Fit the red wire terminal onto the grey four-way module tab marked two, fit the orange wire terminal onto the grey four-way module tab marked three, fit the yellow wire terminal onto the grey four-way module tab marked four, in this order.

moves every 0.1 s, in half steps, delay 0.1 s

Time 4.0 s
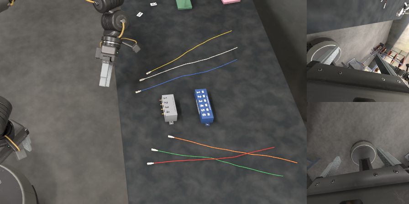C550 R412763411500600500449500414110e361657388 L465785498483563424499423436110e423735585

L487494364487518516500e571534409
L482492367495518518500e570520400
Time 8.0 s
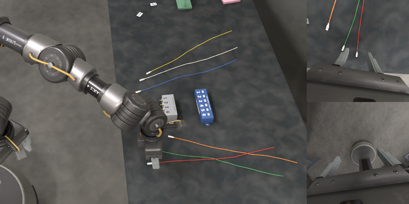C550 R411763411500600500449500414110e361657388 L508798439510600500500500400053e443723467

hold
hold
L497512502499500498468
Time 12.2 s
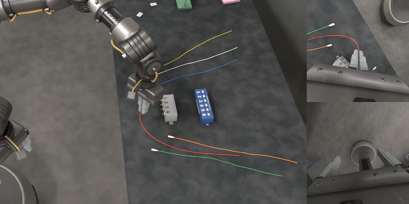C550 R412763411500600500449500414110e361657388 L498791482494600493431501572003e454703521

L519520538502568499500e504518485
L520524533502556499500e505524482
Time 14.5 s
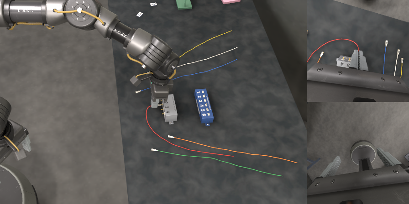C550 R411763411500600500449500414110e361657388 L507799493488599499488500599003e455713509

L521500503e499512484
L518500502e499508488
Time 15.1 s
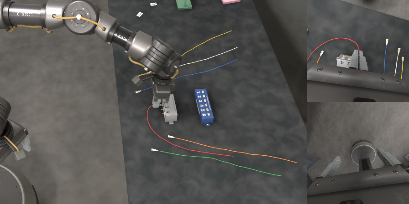C550 R411763411500600500449500414110e361657388 L508799493488599499488500599003e455715507

L497500499
hold
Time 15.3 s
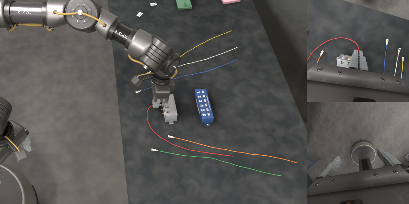C550 R412763411500600500449500414110e361657388 L508799493490599499488500599003e455714509

hold
L497500499500500500510
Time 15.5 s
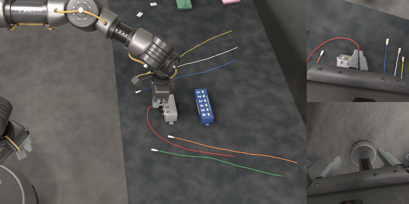C550 R412763411500600500449500414110e361657388 L508799493490599499488500599003e455714510

L497500499500500500509
hold
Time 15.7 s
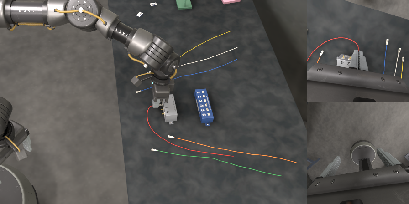C550 R412763411500600500449500414110e361657388 L508799493490600499488500599005e455714510

L500498500
hold
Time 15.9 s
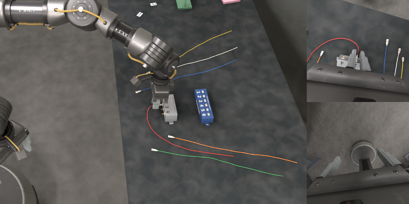C550 R411763411500600500449500414110e361657388 L508799493490600499488500599012e455713510

L502492499
L502484499
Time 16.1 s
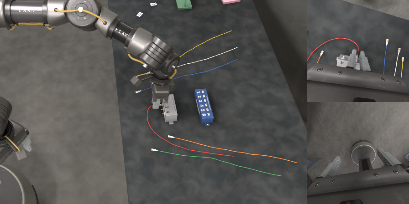C550 R412763411500600500449500414110e361657388 L508799493490600499488500599012e455713510

L503472501
L502464499500498500503
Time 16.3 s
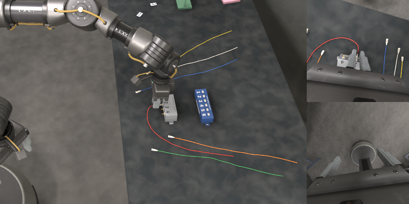C550 R412763411500600500449500414110e361657388 L508798493490599499488500599012e455713510

L504466495502482499500
L505476489503460498506
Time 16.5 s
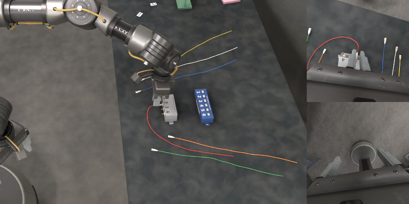C550 R412763411500600500449500414110e361657388 L508794493490600499488500599012e455711509

L509484482504438495500
L512488475504426495505e499500488
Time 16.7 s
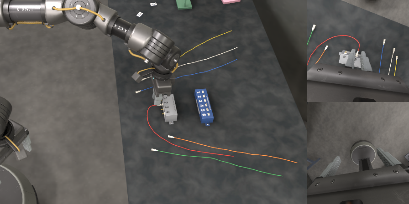C550 R411763411500600500449500414110e361657388 L509792493491600499481499598017e455710508

L518492469504416495500e499500477
L519496463504408495506e499506467
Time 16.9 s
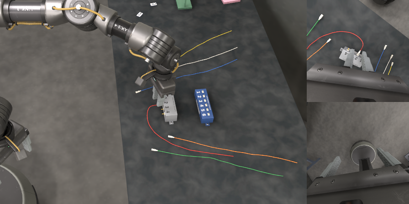C550 R412763411500600500449500414110e361657388 L510791490493600498453499588023e455710507

L519498460503404493500e499512467
L519500460500402493505e494516466
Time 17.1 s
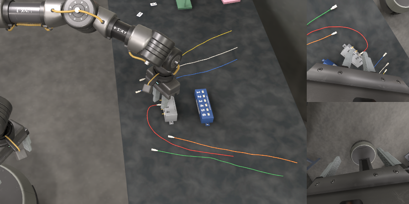C550 R412763411500600500449500414110e361657388 L512790487496600497429499571029e454711504

L522500461500404493500e496514462
L522500461498402494506e493514457
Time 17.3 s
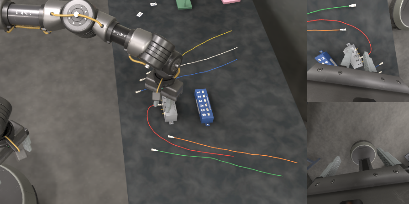C550 R412763411500600500449500414110e361656388 L513790484498600497414500551034e454712501

L522500461497404495500e490516453
L522498461494404494505e489526447
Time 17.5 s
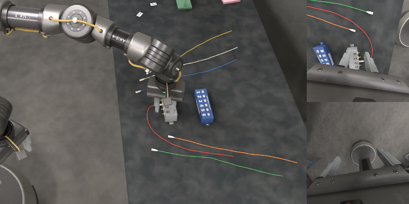C550 R412763411500600500449500414110e361657388 L516790479502600497401503512040e454714496

L521498459494402494500e487524448
L521502459491404494505e488524457
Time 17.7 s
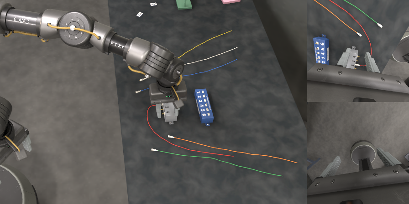C550 R412763411500600500449500414110e361657388 L518790476504600497401504488045e453716491

L520504462489408495500e493516471
L520512465489410495500e492520474
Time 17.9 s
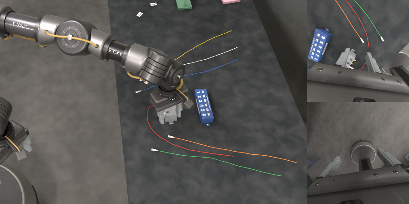C550 R412763411500600500449500414110e361657388 L520790471508600496414505450050e451718487

L517520472491422497500e494522480
L516528474491434497500e494526485
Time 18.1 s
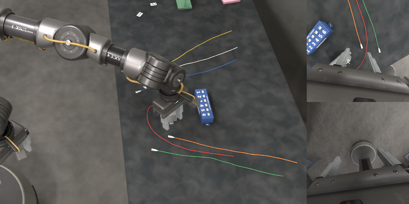C550 R412763411500600500449500414110e361657388 L522791468511599496433504426050e451720484

L512530482493450497500e496520493
L508532487494464499503e499518498
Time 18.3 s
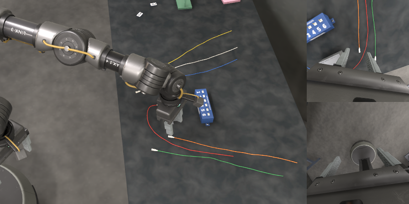C550 R412763411500600500449500414110e361657388 L524793465513599496452502412050e450722483

L504522492496480498500
hold
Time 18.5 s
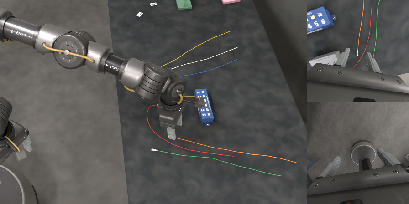C550 R412763411500600500449500414110e361656388 L524797464514599496465501407050e450724482

hold
hold
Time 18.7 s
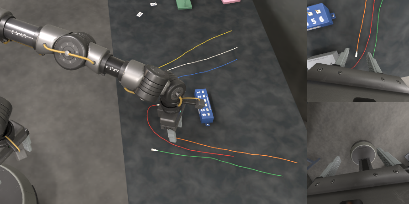C550 R412763411500600500449500414110e361657388 L525798464515599495468500405053e450725482

hold
L498514501498498501467
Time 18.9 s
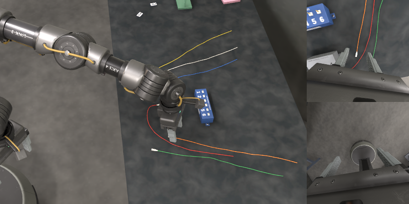C550 R412763411500600500449500414110e361657388 L525798464515599495468500405053e450725482

L499528503499496503463
L499536503499496503500
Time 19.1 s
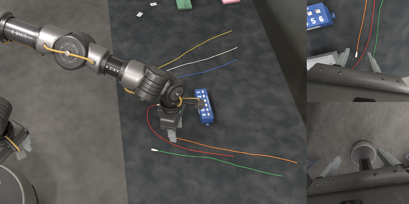C550 R411763411500600500449500414110e361657388 L525799464515599495468500405043e450725482

L500528500500498500500
L499520498e503502508
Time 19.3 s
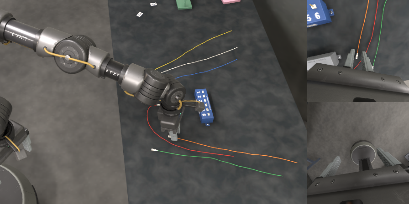C550 R412763411500600500449500414110e361657388 L525803464514599495470499405016e450728482

L500514500e505494511
L500506500e504492509
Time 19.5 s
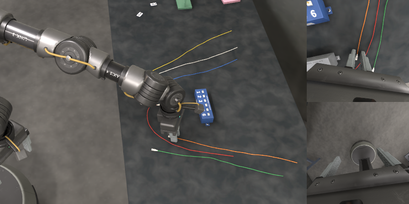C550 R412763411500600500449500414110e361657388 L524805464514599495470500405016e450729483

Le501500502
hold
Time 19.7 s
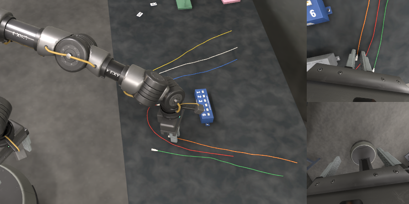C550 R411763411500600500449500414110e361656388 L525805464514599495470500405016e450728484

L500502500500500500485
hold
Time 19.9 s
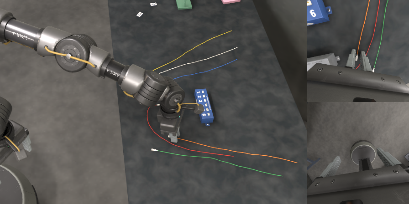C550 R411763411500600500449500414110e361657388 L525805464514599495470500405016e450728484

hold
R500500500
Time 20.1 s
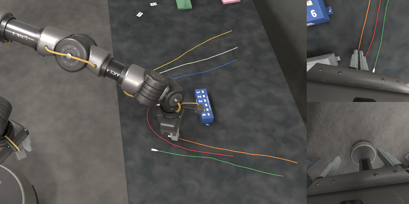C550 R411763411500600500449500414110e361657388 L525805464514599495470500405003e450728484

hold
L499502498
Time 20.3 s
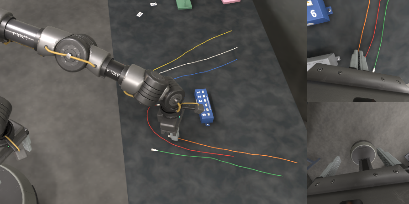C550 R411763411500600500449500414110e361657388 L525805464514599495470500405003e450728484

hold
hold
L497490502500506500500
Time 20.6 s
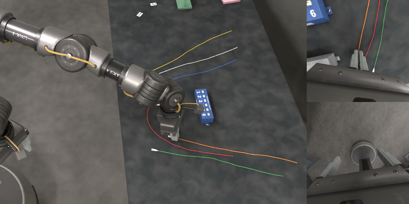C550 R411763411500600500449500414110e361657388 L525805464515599495470500405003e450728484

L492476503500516500500
L488460508500530500500
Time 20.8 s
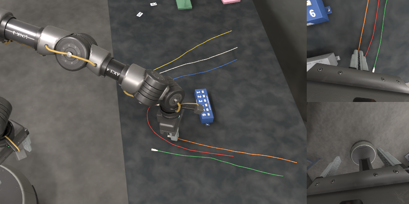C550 R412763411500600500449500414110e361657388 L524804464514599495467500405003e450727484

L481454511501544502500
L474454515501558502500e516442559
